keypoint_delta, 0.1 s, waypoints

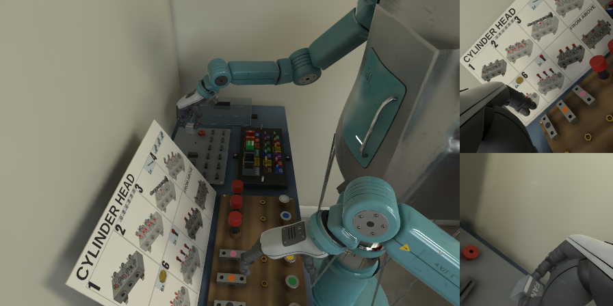R -141 561 821, -1 100 0, -98 -1 18, 12, tips 15 28 124, 16 66 125, 7 44 67. L 90 500 266, 3 100 0, 100 -3 -8, 96, tips 15 12 123, 21 -106 124, 4 -106 125. Base. Camera 647, 0 64 77, 100 0 0

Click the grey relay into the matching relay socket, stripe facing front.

R525494474491499507513500493t501515496i502487496m500500499 L501500500498501500498499501 B500499500
